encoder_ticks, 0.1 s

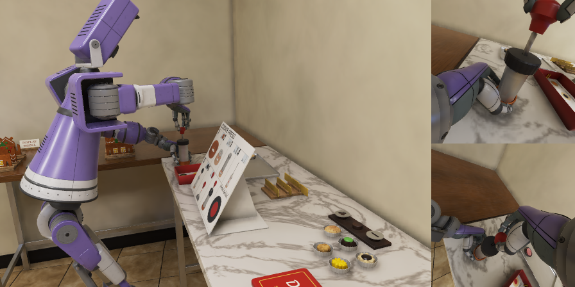R joints 107 -9 -95 74 -125 71 -108, 502 216 186, 1 1 -100, 94 33 1, 23, tips 16 29 124, 24 66 125, 5 68 125, -10 43 57. L joints 39 49 -35 76 113 -41 -13, 503 222 16, -8 -75 -65, -99 11 -1, 31, tips 15 -16 124, 13 -80 125, 6 -45 63, -10 -43 56. Torso joints 491. Base. Camera -265 -1290 559, 52 81 -26, 84 -55 -4
3261,1945,970,2892,621,2852,818,23,16,29,124,24,66,125,5,68,125,-10,43,57,2492,2606,1653,2913,3330,1585,1904,31,15,-16,124,13,-80,125,6,-45,63,-10,-43,56,491,0,0,2048

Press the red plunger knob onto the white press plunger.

3228,1943,985,2882,591,2859,806,8,18,58,112,21,51,120,5,52,118,-10,42,57,2494,2603,1652,2906,3331,1582,1902,17,17,-40,119,17,-55,121,6,-45,62,-10,-44,55,492,0,0,2048
